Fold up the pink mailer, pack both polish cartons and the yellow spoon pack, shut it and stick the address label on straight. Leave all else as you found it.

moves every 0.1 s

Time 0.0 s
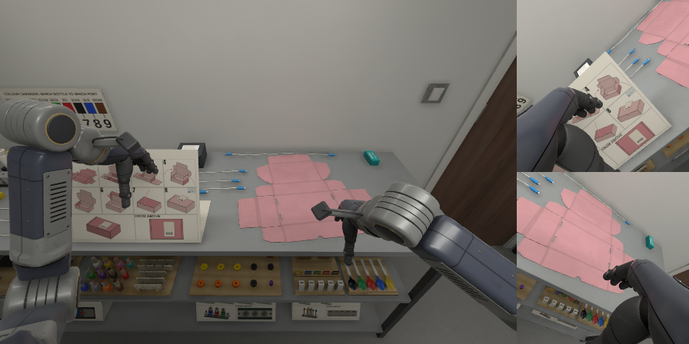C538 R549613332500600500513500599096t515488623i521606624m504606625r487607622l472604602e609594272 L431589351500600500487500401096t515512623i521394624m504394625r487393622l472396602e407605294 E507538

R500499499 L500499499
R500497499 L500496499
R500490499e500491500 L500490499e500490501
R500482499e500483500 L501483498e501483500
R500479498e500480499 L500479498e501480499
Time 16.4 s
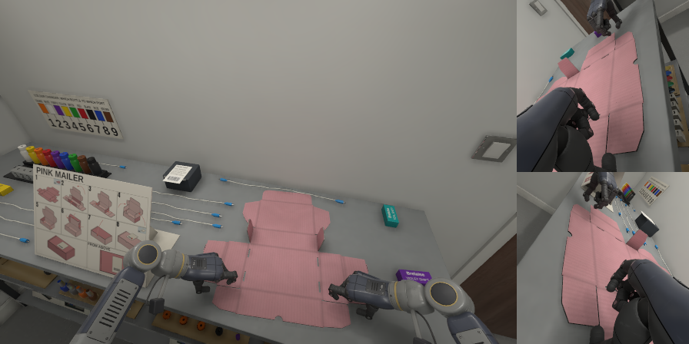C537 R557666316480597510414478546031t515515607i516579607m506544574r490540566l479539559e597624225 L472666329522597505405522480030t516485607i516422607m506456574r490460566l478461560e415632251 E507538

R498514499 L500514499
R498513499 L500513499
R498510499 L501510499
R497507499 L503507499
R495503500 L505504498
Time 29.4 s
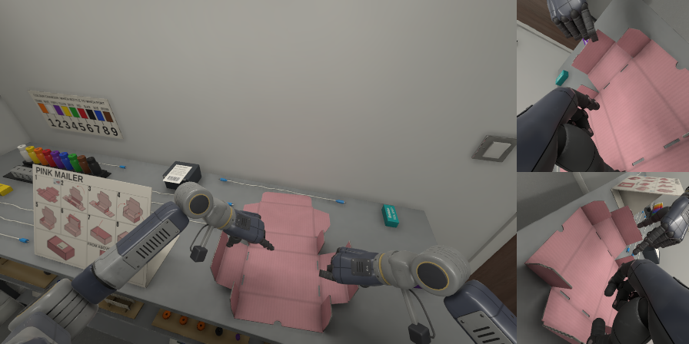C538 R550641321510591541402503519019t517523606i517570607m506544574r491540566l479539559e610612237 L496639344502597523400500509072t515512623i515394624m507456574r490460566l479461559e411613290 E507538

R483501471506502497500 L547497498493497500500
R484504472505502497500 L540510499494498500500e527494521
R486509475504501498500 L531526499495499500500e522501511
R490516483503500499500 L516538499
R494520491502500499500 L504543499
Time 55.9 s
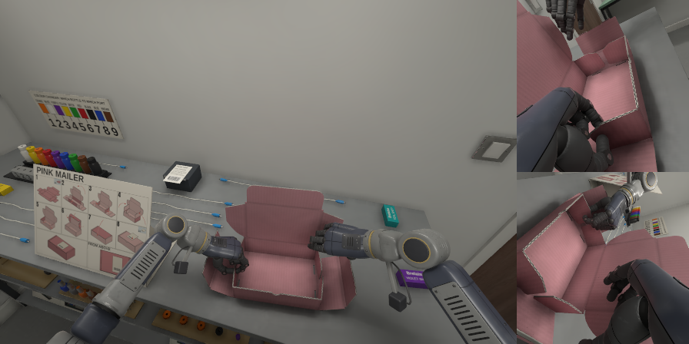C537 R548638341501585552402491516082t517496624i518602625m504585624r488570620l477552602e602619246 L483663338523596487404521485000t517462605i519449609m506455563r490457556l478458550e416626274 E507538

Rt498492499i503504499m500521501r499535502l495551501
Rr501516498l500521494
Rl500508496
Rt500501500i501499500m500498500r500499500l500503499
R513501498500500503500t500509501i500490500m500490500r500489500l500496502
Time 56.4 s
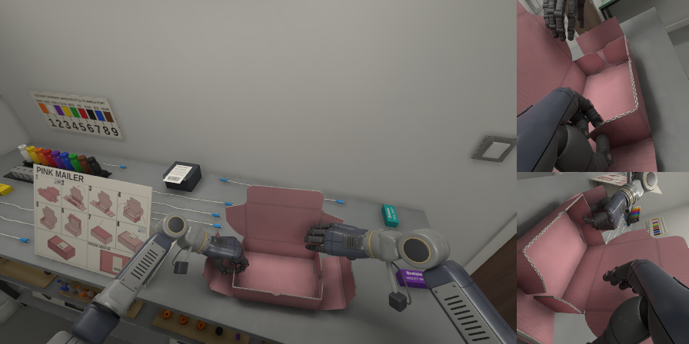C537 R548638341501585552402491516096t515488623i521603625m504606625r488606622l472602603e602619246 L483663338523596487404521485000t517462605i519449609m506455563r490457556l478458550e416626274 E507538

R531503496501500507500t500516501i500489500m500488500r500488500l500494503
R546504494502500511500t500515501i500491499m500488500r500489500l500494503e498505473
R553505493503500513500t500513500i500490499m500488500r500488500l500495503e498504475 Li507523474
R555509493503500514500t500513500i500488500m500488500r500488500l500488503e496505483
R551513494503500514500t500506500i500487500m500488500r500488500l500491503e496504491
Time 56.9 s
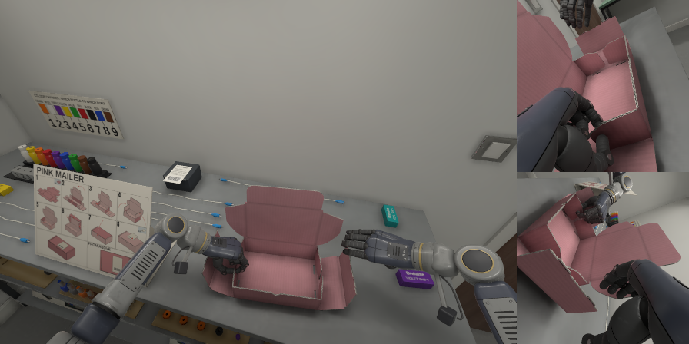C537 R568640338486582556405473516065t515507624i521587625m504588625r488588622l472595607e600622235 L483663338523596487404521484000t517462605i519449609m506455563r490457556l478458550e415626275 E507538

R533521496503500513500t500505500i500495500m500495500r500495500l500488501e494505498
R511530499502500512500t500503500i500496500m500495500r500495500
R491529502502500510500m500496500
R478521503503501508500t500499500i501500500m500499500r500498500
R472512503503502510500t500508499i500495499m500498499 Lt506480491
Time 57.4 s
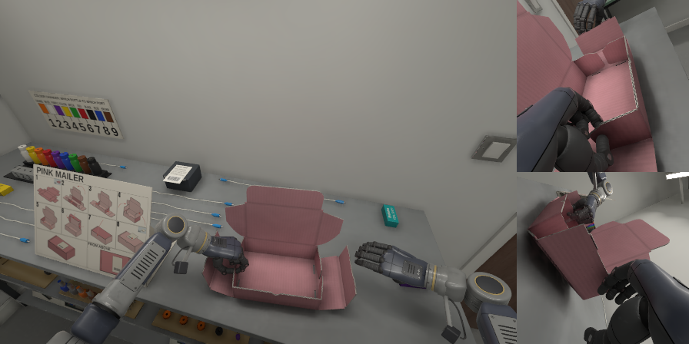C537 R575653338467572561415449514048t515515624i521577625m504578625r488577622l472579609e593628234 L483663338523596487404521485000t517462605i519449609m506455563r490457556l478458550e415626274 E507538

R469507503504502513500t500501500i500500501m500499500
R469504504504501513500t500508499i500496500m500497500e480511500
R470503504503501513500t500498500i500502500m500500501e483508501
R469503504503500512500i500503500e483507502
R468502505502500510500m500501500e484507503
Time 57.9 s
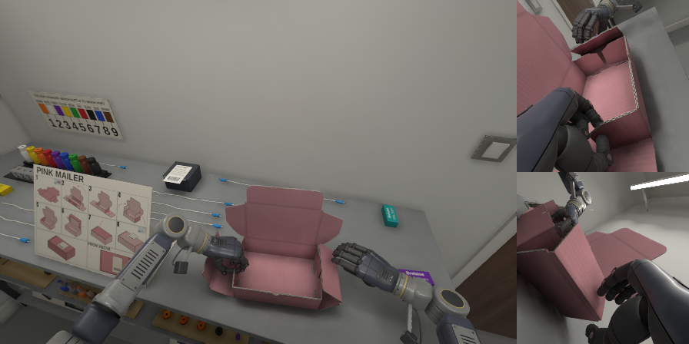C537 R557655340452558566430429511043t515518624i521575625m504576626r488578622l472580609e582634235 L483663338523596487404521485000t517462605i519449609m506455563r490457556l478458550e415626275 E507538

R469500505501500506500i501503501e486506501
R471498504500500501500e489504499
R474497503500500497500
R477497503499500493500
R483499502499500490500i500499499 Lt506480492i507523473
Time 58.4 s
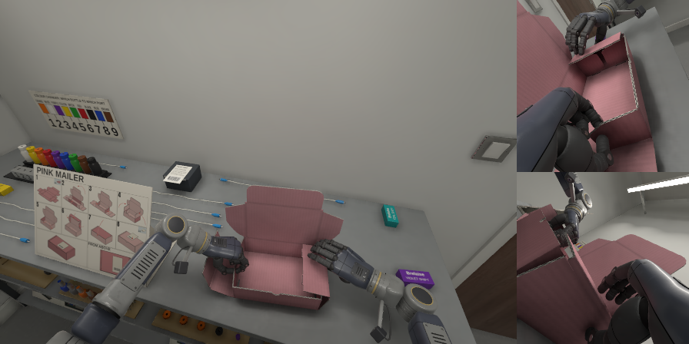C537 R542654343452558566430429511048t514515624i521579626m504577625r488578622l472580609e576636234 L483663338523596487404521485000t517462605i519449609m506455563r490457556l478458550e415626275 E507538

R490502501500501488500t501500500i500500499
R494503500500502486500t501505500i500497499m500499500r500495500l500495500
R495504500500502483500t501508500i500495500m500498500
R495504500500502482500e504499497
R494504500500501483500i500496500m500498500r500498500l500498500
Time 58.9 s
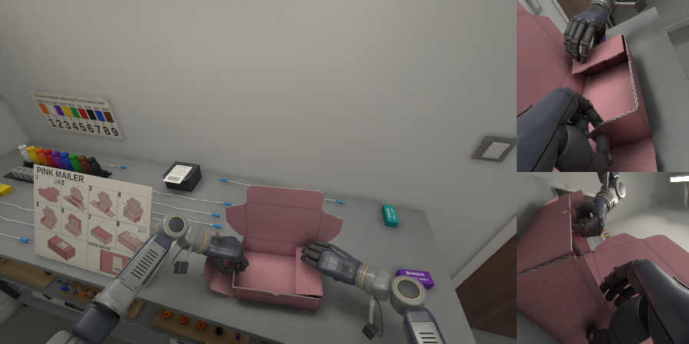C537 R540656343473569567413452514043t514518624i521576625m504575625r488573622l472575609e575636232 L483663339523596487404521484000t517462605i519449609m506455563r490457556l478458550e415626275 E507538

R494505500500501483500i500498500
R494505500501501483500
R495505500501501485500t502504500i500501500
R495505500501501487500t502503500i500502500m500501500
R496504500500500492500t502502500
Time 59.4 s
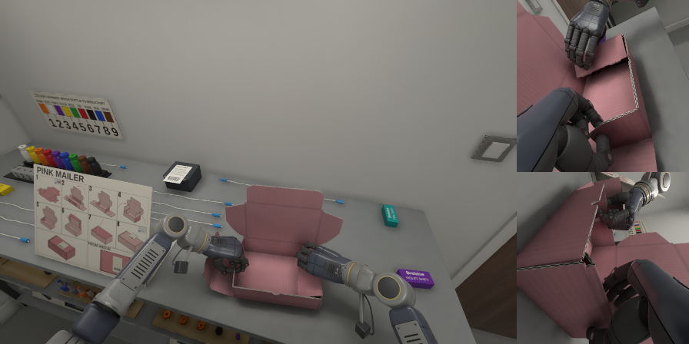C537 R539658344497573569403480516042t513517624i521576625m504574625r488572622l472574609e576636232 L483663339523596487404521485000t517462605i519449609m506455563r490457556l478458550e415626275 E507538

Rt502501500
Rm500501500
Rt502502500
Rt502503500
R500503500500500498500t503516497i500494499m500497499
R502505501501500495500t503520496i500493499m500496499
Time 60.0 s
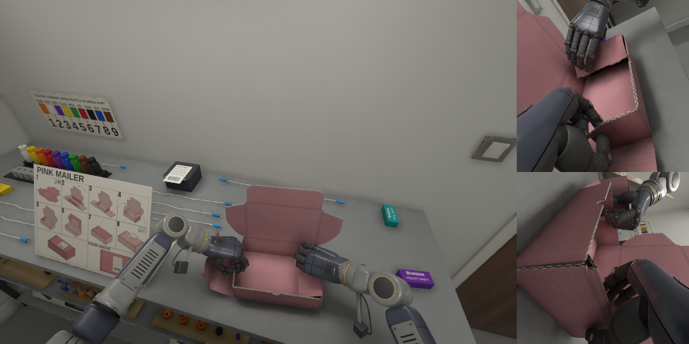C537 R538658344499573569403484516044t514517624i521576625m504575625r488572622l472574609e577636233 L483663339523596487404521484000t517462605i519449609m506455563r490457556l478458550e416626275 E507538

R502506501501499493500t503521496i500491499m500495499r500499500l500499500
R502506500501499493500t502519496i500491499m500495499r500498500l500498500
R501507499500500493500t503517497i500490499r500497500l500497500
R501507499500500494500t503517496i500490498m500495499r500496500l500496500e502499499
R500507499501499495500t504516496i500491498m500496500r500496500l501496500
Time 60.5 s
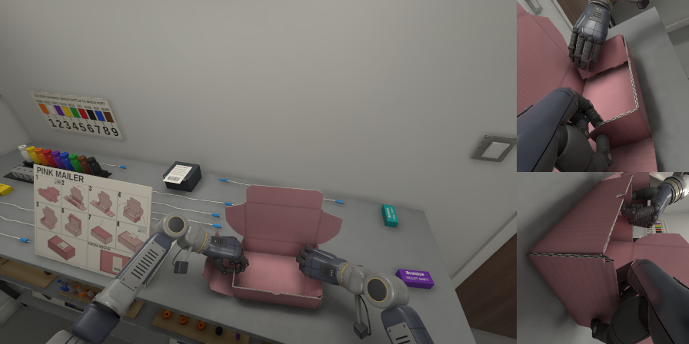C537 R541661344509571570401497516023t513529622i521567624m504568624r488569622l472571609e577635233 L483663339523596487404521484000t517462605i519449609m506455563r490457556l478458550e415626275 E507538

R500506498501499496500t505518495i500491498m500495499r500496500l501496500
R500506498t505518495i500491498m500496500
R501507499t505518495i500489498m500496500r500498500l500498500
R501507499500500500500t506519494i500487497m500496500r500498500l500498500
R501507499501500500500t507520493i500486496m500495499r500497500l500497500
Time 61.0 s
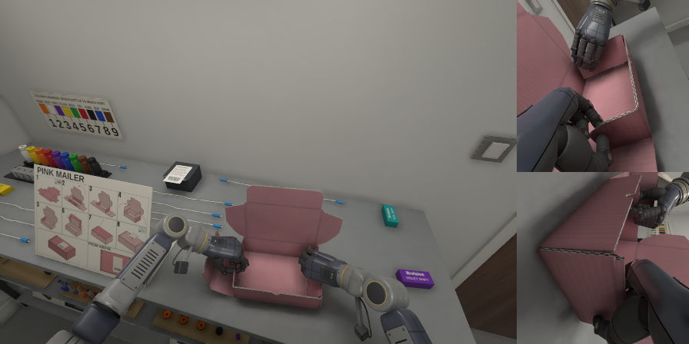C537 R542662344512568572401500516016t512533622i521566625m504563624r488564622l473566609e576636231 L483663339523596487404521484000t517462605i519449609m506455563r490457556l478458550e416626275 E507538

R501508499501499498500t507522492i499484496m501494498r500497500l500497500
R501509499500499496500t507522492m501494498
R500509499500500495500t508523491i499484495m501493497r500498500l500498500
R500509499500500495500t509525490i500484494m500492497r500498500l500498500
R500510499500499496500
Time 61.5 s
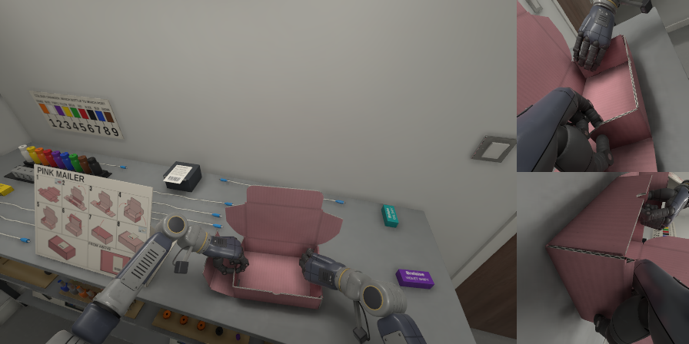C537 R543662344516565575402505517011t511536622i520563624m504560623r488561622l473562609e575636230 L483663339523596487404521484000t517462605i519449609m506455563r490457556l478458550e416626275 E507538

R500511499500499497500t510526489i500484495m500492497
R499511499500499497500t510527488i500484495r500499500l500499500
R499511499500499497500t510528487i499484495m500492497r500498500l500498500
R499511499t510530486m500492497
Rt508531485i499484494m501493498r500498500l500498500
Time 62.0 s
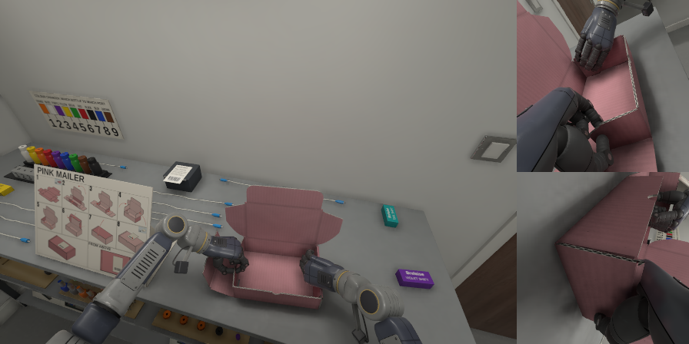C537 R543663344519561577402510516006t511537622i520559624m503558623r488558622l472560609e574636229 L483664339523596487404521484000t517462605i519449609m506455563r490457556l478458550e416626275 E507538

hold
Rt509533483i500484493
hold
Rt509534482i500483493m500493497
R498510499499499499500
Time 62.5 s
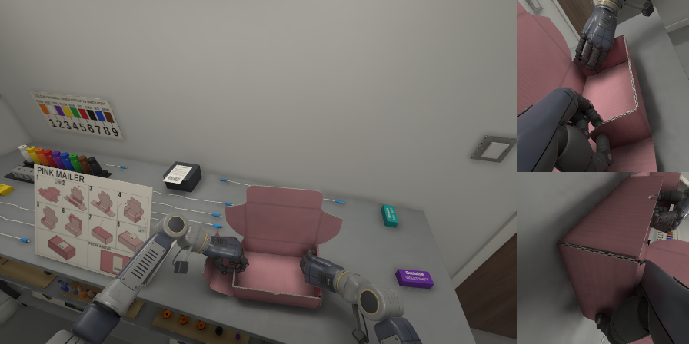C537 R543664344519561577402510516005t510538621i520558623m504557623r488557622l472559609e574636229 L483663339523596487404521484000t517462605i519449609m506455563r490457556l478458550e416626275 E507538

R498512500500499497500t510535481i500482493m500492497
R497515500501498494500
R497517500502498492500
R497520500503498490500
R497522500503497490500
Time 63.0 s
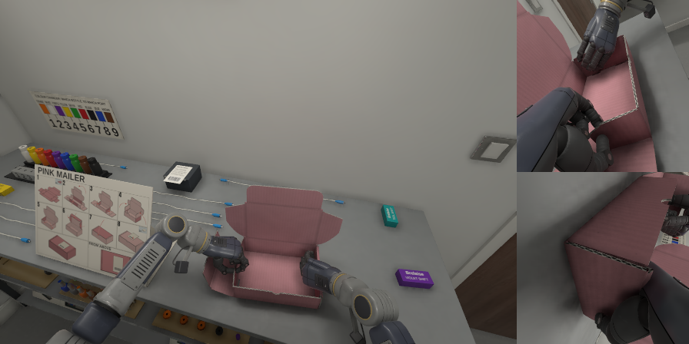C537 R543664344525555580403519517004t510537622i520557624m504555623r488557622l472559609e573637228 L483664339523596487404521484000t517462605i519449609m506455563r490457556l478458550e416626276 E507538

R498524500502497491500
R498524501502497494500
R498523501
hold
hold
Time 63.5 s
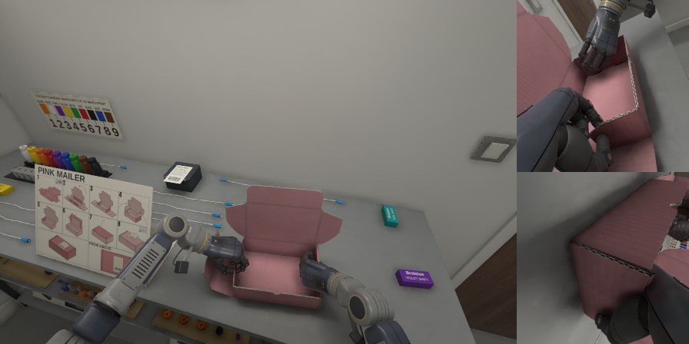C537 R543664344527554580404524516004t509537622i520557624m504555623r488557622l472559609e571637228 L483664339523596487404521484000t517462605i519449609m506455563r490457556l478458551e416626276 E507538

R498524501504497495500
R498525501505497493500
hold
R498524501
R499520501501499500500e507498497
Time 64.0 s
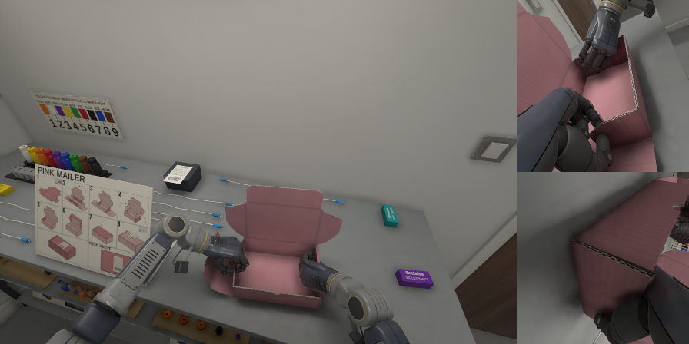C537 R543664344528552580405527515005t510537622i520557624m504555623r488557622l472559609e571637228 L483664339523596487404521484000t517462605i519449609m506455563r490457556l478458551e416626276 E507538

R499514501499499505500e505499499
R499508502498500509500
R500504503496500512500
R499504502497500508500
hold
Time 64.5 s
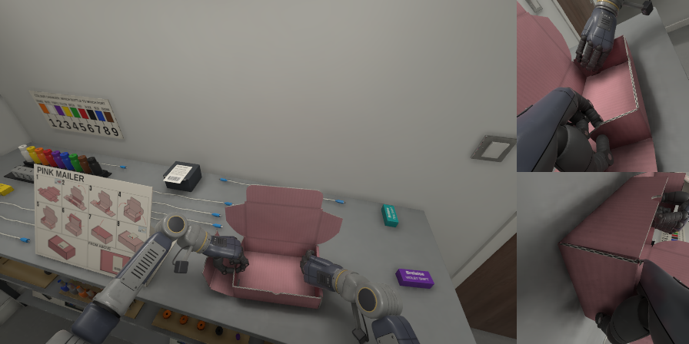C537 R543664344520562576402512516004t509538622i520557624m504556623r488557622l472559609e571637229 L483663339523596487404521484000t517462605i519449609m506455563r490457556l478458550e415626275 E507538

R498505501500499500500
hold
hold
Lt504485494i505520480
Lt502495498i502508494
Lt500501500i500499500
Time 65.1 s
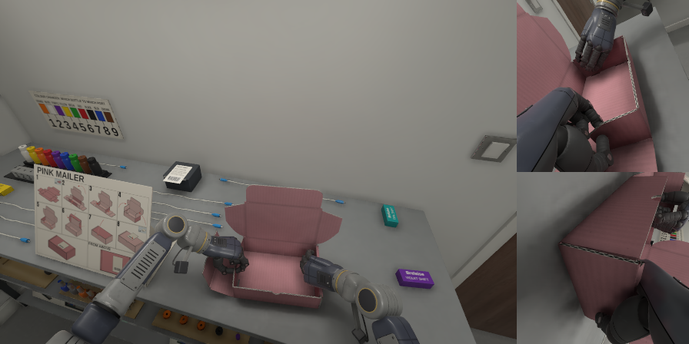C537 R543664344520561576402512516004t510538622i520557624m504557624r488557622l472559609e571637229 L483663339523596487404521484000t517462605i519449609m506455563r490457556l478458550e415626275 E507538

Lt500502500i500498500
Lt500504501i500496501
Lt500505500i500496500
Lt499510500i498486500m500501505r500502504l501502503
Lt500509501i498488499m500500506r500501505l501502506
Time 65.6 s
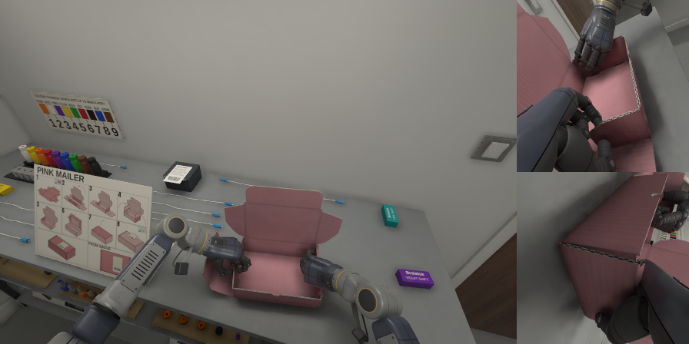C537 R543664344520561576402512516003t510538622i520557624m504556623r488557622l472559609e571637229 L483664338523596488404521484005t517469605i519442609m506455564r490457557l478459551e416626275 E507538

Rt509534481i500482491m501492496 Lt501504501r500501507l500502506
Lm500501508r500501506l500501509
L499504501m500502507r500501506l500500508
L499493501499500501500m500502508r500501507l501500506
L499480502501500501500m500500506r500500507l500499504
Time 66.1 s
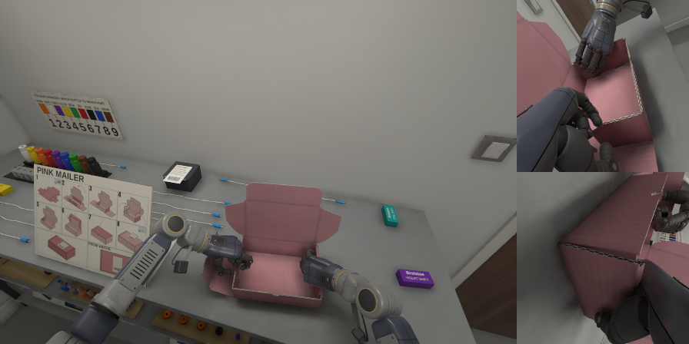C537 R543663344520561577402512516003t511538622i522557624m505556623r488557622l472559609e571637229 L484660338523597488403521485013t518473606i517433608m506457575r490460568l479461563e415626274 E507538

L498470506509502502500m500500502r500500502l501500500
L496468509517504504500m500500499r500500498e489492504
L496472511523505505500r500500498l500500498e489493501
L496477513525506505500r500500498l500500498
L495479514525506505500l500500498
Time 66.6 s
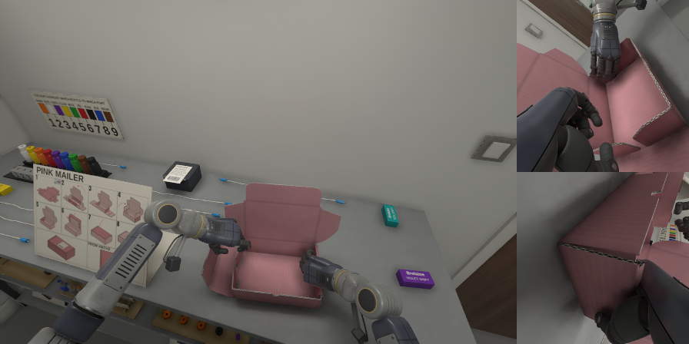C537 R543663344520561577402512516003t511538622i522557624m505556623r488557622l472559609e571637229 L482646345516597519401517498013t518473606i517433608m506457575r490460567l479461562e411623275 E507538

L495481513525506505500l500500498
L496484511522505504500r500500499
L497487509517504503500
L499493505510502502500
L500498501
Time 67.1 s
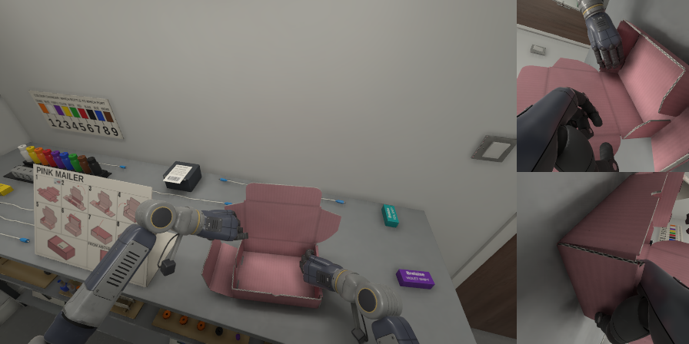C537 R543663344520561577402512516003t511538622i522557624m505556623r488557622l472559609e571637229 L480638352513585551401508511013t518473606i517433608m506457575r490460566l478461560e410624272 E507538

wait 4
L500501500
hold
hold
hold
Lt500501501i500499502
Lt500507509i499491510m499499509r500501505l501500501
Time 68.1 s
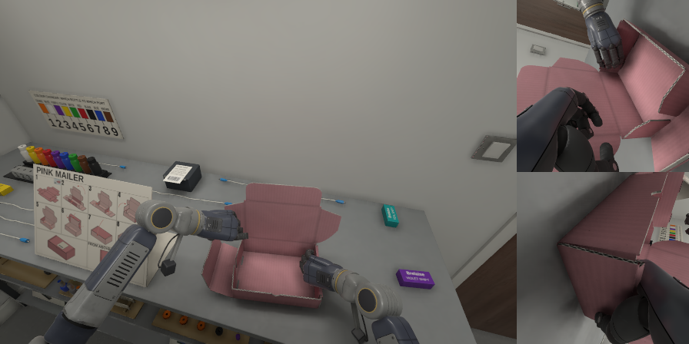C537 R543663344520561577402512516003t511538622i522557624m505556623r488557622l472559609e571637228 L480638352513585551401508511014t518473607i517432610m506457575r490460566l478461560e410624272 E507538

Lt500520517i500477517m498486534r499499525l502503513
Lt499531515i502469513m498456547r497473550l499491538
Lt500531507i504476505m499442538r497440549l493459546
Lt499520501i504486500m500458517r499441528l491435528
L500500499t498509499i503493499m500478501r500465507l494447505
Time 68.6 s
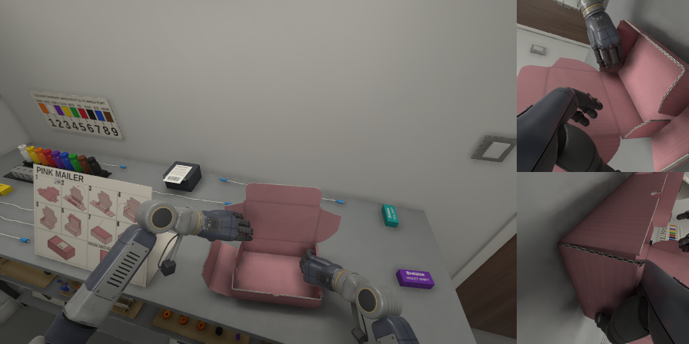C537 R543663344520561577402512516003t511538622i522557624m505556623r488557622l472559609e571637228 L480638352513585551401508511096t517511623i520396625m504402626r487405623l472412609e410624272 E507538

Lm500490499r501484498l499473493
Lr500491498l501491496
Lm500496500e494495502
Ll500499500e486488504
Ll500499500e482484505
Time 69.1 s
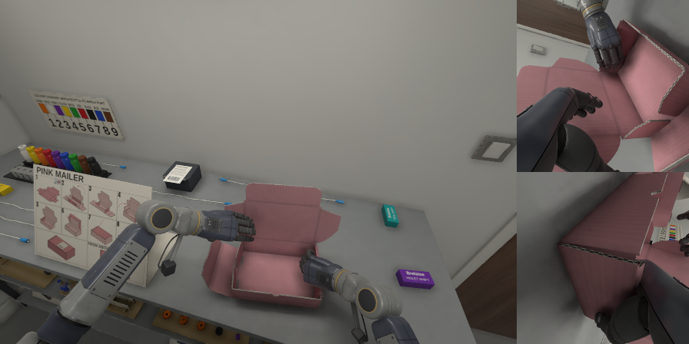C537 R543663344520561577402512516003t511538622i522557624m505556623r488557622l472559609e571637228 L480638352513585551401508511096t515512623i521394624m504394625r488393621l472396603e407621273 E507538

Le482483505
hold
Le496495502
hold
hold
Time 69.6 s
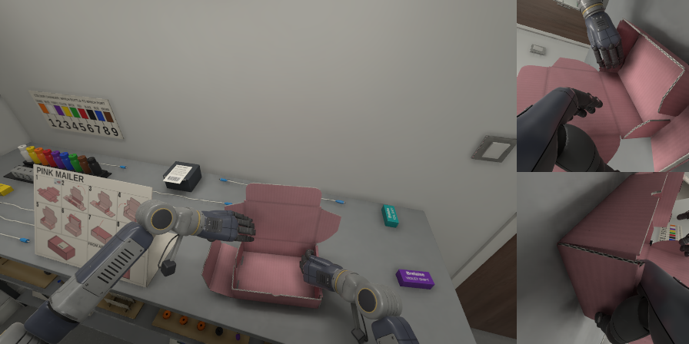C537 R543664344520561577402512516003t511538622i522557624m505556623r488557622l472559609e571637228 L480638352513585551401508511096t515512623i521394624m504394625r488393621l472397603e402616274 E507538

hold
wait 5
L481501500500498497500t500490501i500510501m500506500r500507500l500505503
L461502501500496494500t500484501i500516501m500512500r500513500l500510505
L447503501500495492500t500486501i500514501m500512500r500513500l500510505
L442505501500495491500t500488500i500512500m500512500r500513500l500511503e497507467
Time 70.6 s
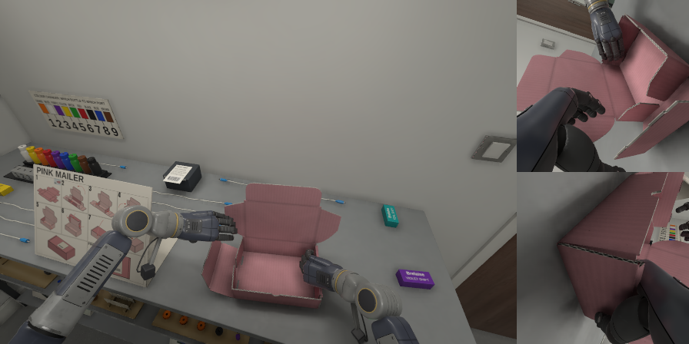C537 R543664344520561577402512516003t511538622i522557624m505556623r488557622l472559609e571637228 L465639352517584551401516506076t515498624i521409625m504404625r488405621l472406607e400620264 E507538

L444509501501495490500t500488500i500512500m500512500r500513500l500511502e500507472
L452515500500495489500t500488500i500511500m500512500r500512500l500507501e505509478
L475525500500497489500t500496500i500505500m500512500r500506500l500505500e513512486
L498532499500499490500t500497500i500504500m500505500r500505500l500504500e518514493
L517527498501500491500t500502500i500501500m499500500r500504500l500504500
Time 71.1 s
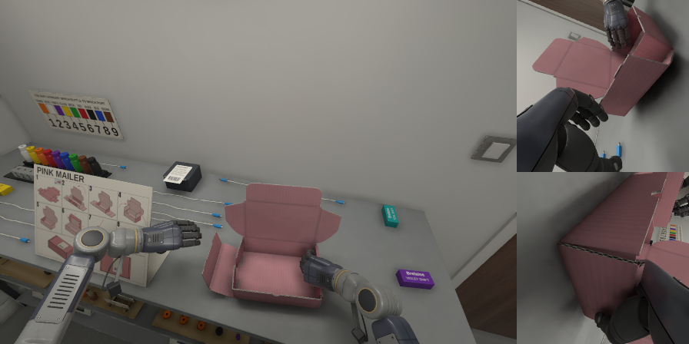C537 R543664344520561577402512516003t511538622i522557624m505556623r488557622l472559609e571637229 L447650353531579554407536500050t515486625i521421625m504421625r488419621l472419609e406626253 E507538

L527517497502499491500t500492499i500506499m500501499l500502500
L531509496502498488500t500498500i500501500m500502500
L532505495502499485500t500493499i500504500m500503500
L533503495502500483500t500501500i500498500e525512495
L533503496501500482500i500498500e523510497
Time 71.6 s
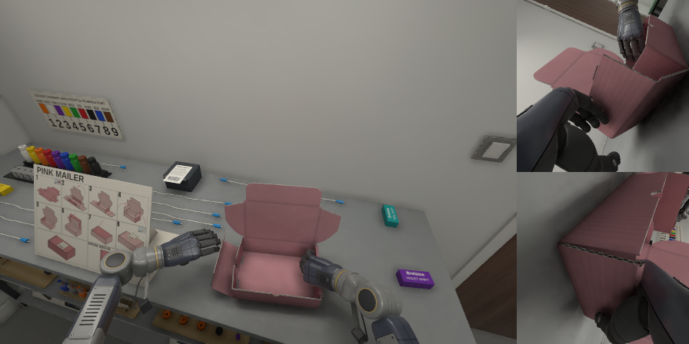C537 R543664344520561577402512516003t511538622i522557624m505556623r488557622l472559609e571637229 L462655351546568557417556500041t515481624i521426625m504423625r488423621l472421609e420634249 E507538

L532504497500501483500e520507500
L530504497500502486500i500497500e515505503
L530502499500503493500i500498500e507502505
L530499501500504499500
L527497501500504504500i501500501
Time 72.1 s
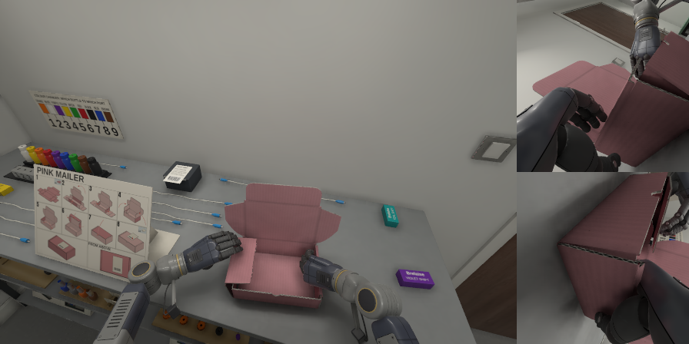C537 R543664344520561577402512516003t511538622i522557624m505556623r488557622l472559609e571637229 L481655350563555555433574503045t515482624i520422625m504423625r488423621l472421609e426636251 E507538

L523497501501503508500i501501501
L515499501502502511500
L508501501503501513500i500502500
L505503501504499515500t500499500i500503500e491497501
L505504500504499517500i500503500
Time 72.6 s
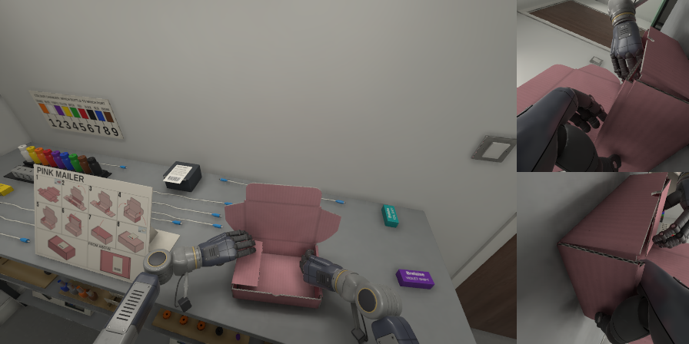C537 R543664344520561577402512516003t511538622i522557624m505556623r488557622l472559609e571637229 L488655351554564554421560508047t515484624i521421626m504423625r488423621l472421609e423635254 E507538

L505504499504499517500i500503500
L505504499505499517500
L504504499505499517500
L504505499505499516500i500501499
L503504499505499514500
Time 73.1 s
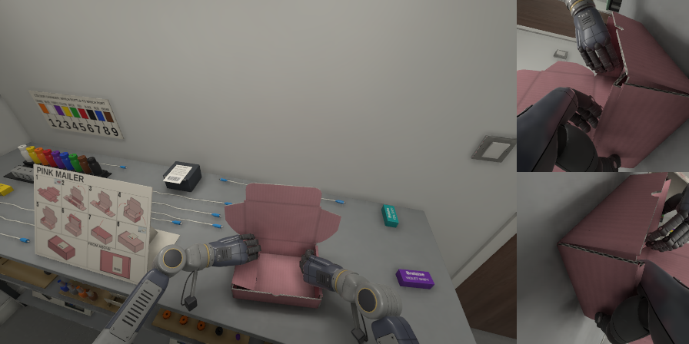C537 R543663344520561577402512516003t511538622i522557624m505556623r488557622l472559609e571637229 L489658351530573562405531510045t515484624i521424626m504423625r488423621l472421609e419633255 E507538

L502503499504499511500
L502502499502499506500
L501500499501500502500
Li500499500
Lt500499501i500499501
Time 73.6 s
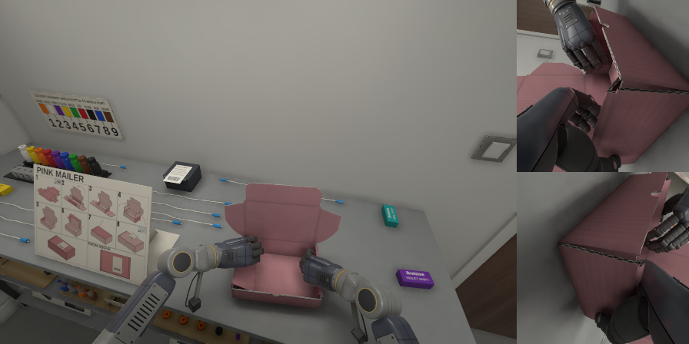C537 R543663344520561577402512516003t511538622i522557624m505556623r488557622l472559609e571637229 L490659351519573566402517510045t515484624i521424625m504423625r488423621l472421609e419633256 E507538

Lt500498501
L500502500500500502500t500499500m500505500r500505500l500504500
L499504501502500504500t500500499e496498503
L497505501503500506500m500505500r500505500l500504500
L496505501503499507500m500505500r500505500l500504500
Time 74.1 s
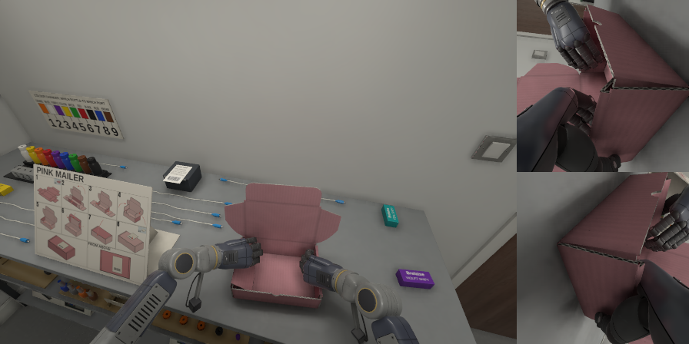C537 R543663344520561577402512516003t511538622i522557624m505556623r488557622l472559609e571637229 L489660351516572567401512511043t515484624i521423626m504428625r488427621l472425609e417632256 E507538

L496505500503499507500m500505500r500505500l500504500
L496505500503500506500m500505500r500505500l500505500
L496505500503500505500t501493499i500505499m500502499r500502500l500503500
L496505500503500504500t501492499
L496504500t500492499i500505499m500502499l500501500
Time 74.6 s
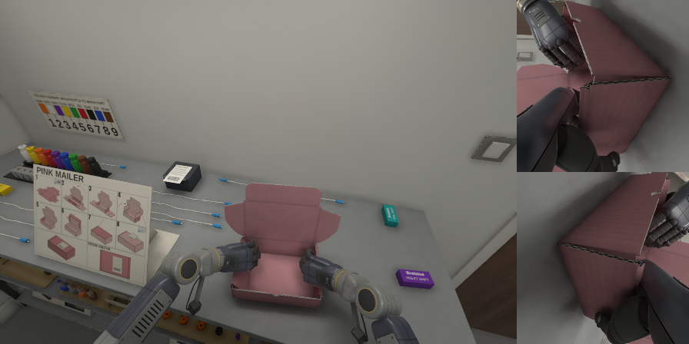C537 R542663344520561577402512516003t511538622i522557624m505557623r488557622l472559609e571637229 L487662351508570571401501511036t515479623i521424625m504431625r488433621l472430609e418633255 E507538

L496503500t500496500r500501500l500502500
L496503500501500501500t500497500m501503500
L496503500t500497500i500505500
L496504500502499501500t500497499m501504499
L496504500502499503500t500496499i500506499
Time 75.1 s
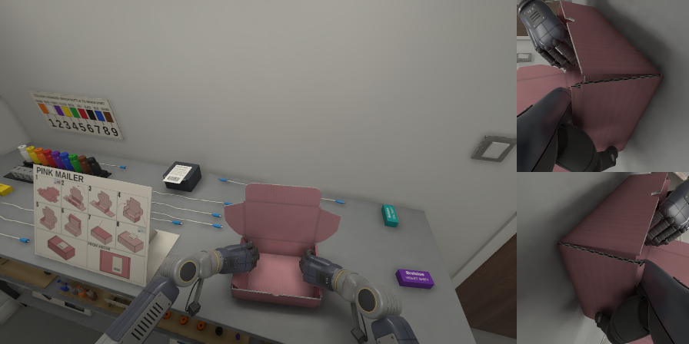C537 R542663344520561577402512516003t510538622i522557624m505557623r488557622l472559609e571637229 L487663351508568573401500511031t516474623i521425625m504431625r488434621l472432609e418633254 E507538

L496504500502500505500t500496499i500506499
Rt509534481i498481490 L497505500503500505500t500494499i500509499m500507499r500502500l500502500
L497505500503500504500t500493499i500509499m500507499r500503500
L497506500502500504500t501493499i500509499m500507499l500503500
L497506500502500503500t501492498i500509498m500507498r500503500l501503500
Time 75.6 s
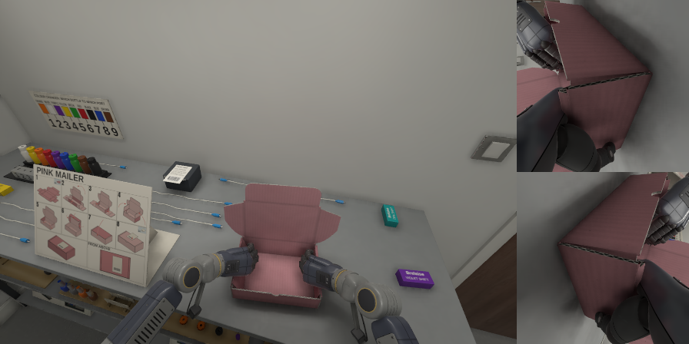C537 R542664344519561577402512516003t510539622i521557623m505557623r488557622l472559609e571637229 L486664351503564577401492510019t515467622i520431625m504435625r488436621l472434609e419633253 E507538

L498506500502500503500t502491497i500509498m501507498r500503500l501503500
L498506500t502489497i500509498m501507498l500503500
Lt502489497
Lt502487496i500508498m500507498r500501500
Lt503486495i500509498m500508498r500502500l500501500
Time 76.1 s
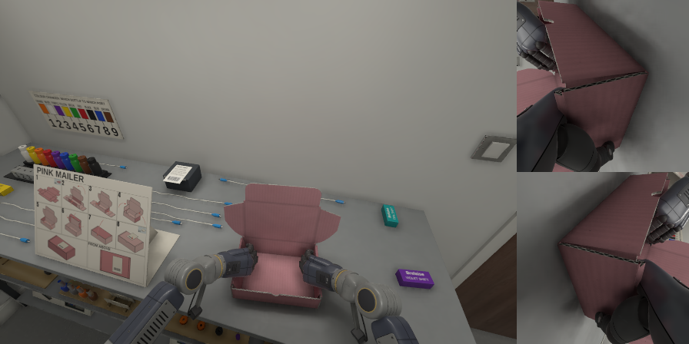C537 R542664344520561577402512516003t510539622i521557623m505557623r488557622l472559609e571637229 L486665352501563578401490510015t514466622i520434624m504438625r488439621l472438609e419634252 E507538

Lt503485495i500510498
Lt504483494i500510497m501509497l500502500
Lt504482494i500511497m501509497r500502500
L498506500502501501500t504480493i500512497m501510497l500502500
L498508500503501501500t504479492
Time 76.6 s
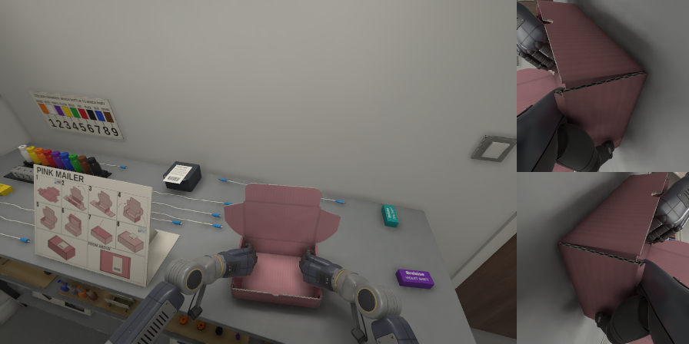C537 R542664344520561577402512516003t510539622i521557623m505557623r488557622l472559609e571637229 L486665352500563578401489509012t514465622i521436625m504439625r488442622l472440609e420634252 E507538

L498509500504502502500t505478491i500512496m500511496r500502500l500502500
L499509500504502502500t504477491i500514495m500511496r500503500
L499509500t504476490i499515495m500511496l501502500
Lt504475489m500511495
Lt505474488i499513495m500511495r500505498l500502500
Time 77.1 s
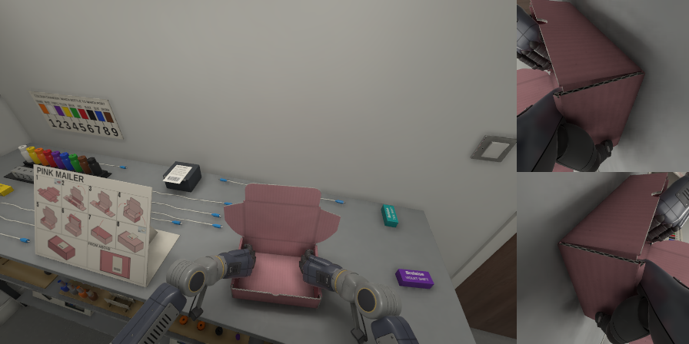C537 R542664344519561577402512516003t510539622i521557624m505557623r488557622l472559609e570637229 L485665351497562578401485508005t513463622i520442624m504443625r488444622l473443609e421635251 E507538

Lt506473488i500513495m501511495l500502500
Lt506472487i500514494
L500505501503504498500t506471486m501511495r501504498
L500501501501503497500t507470485i500515494
L500501500501503497500t507469485m501512495
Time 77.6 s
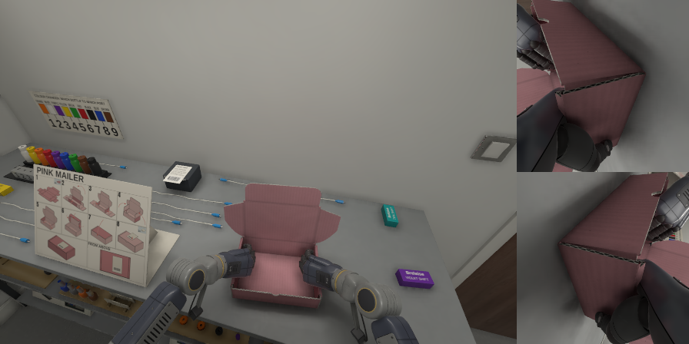C537 R542663344520561577402512516003t510539622i521557623m505557623r488557622l472559609e570637229 L485665351497563577401486508004t513462622i520443624m503444625r488445621l472445609e421635252 E507538

Lt507469484i499516493m502512494
L500505500504503499500t506468483m501512494
L500509500506503501500t506467482i498517492m500513493
L500512500507503504500t506466481
L500515500509504506500t507465481r500504498
